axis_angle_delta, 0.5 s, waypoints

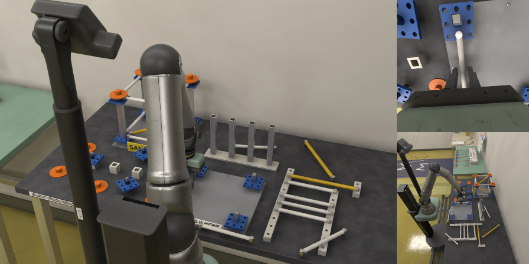R 418 121 41, 1 0 -100, 0 -100 0, 24. Base. Camera -717 -370 1032, 78 31 -54, 35 -93 -2

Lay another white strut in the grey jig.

position: -1.5 -4.8 3.7; rotation: 0.16 -0.03 -0.99 3.4
